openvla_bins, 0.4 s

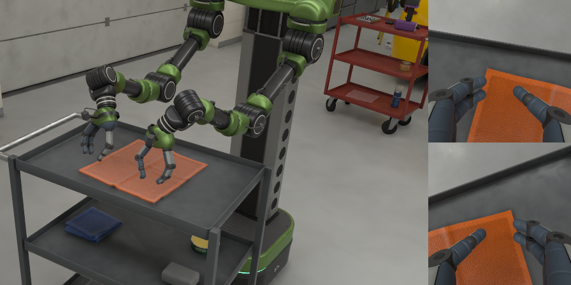R -375 32 1546, -33 93 16, -74 -36 56, 40, tips 0 -29 145, 12 28 146, -12 28 147. L -182 99 1447, -21 97 9, -93 -23 30, 40, tips 0 29 145, 12 -28 146, -12 -28 147. Camera 1637, 8 -89 -44

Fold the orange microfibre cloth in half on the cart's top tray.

120 158 134 153 137 113 83 128 128 128 128 128 128 128 128 128 121 157 134 155 135 114 82 128 128 128 128 128 128 128 128 128
